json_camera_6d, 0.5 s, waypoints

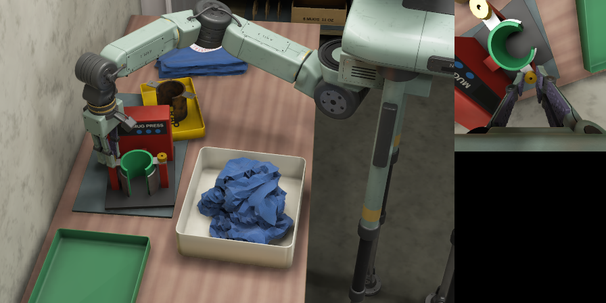R -276 7 1795, 2 73 68, -52 59 -62, 21. Base. Camera 1354, -2 -73 -68
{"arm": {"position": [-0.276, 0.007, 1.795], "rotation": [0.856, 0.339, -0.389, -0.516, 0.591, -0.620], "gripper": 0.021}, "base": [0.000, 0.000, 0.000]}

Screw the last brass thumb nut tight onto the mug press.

{"arm": {"position": [-0.276, 0.008, 1.796], "rotation": [-0.172, 0.674, -0.718, -0.985, -0.103, 0.139], "gripper": 0.013}, "base": [0.000, 0.000, 0.000]}
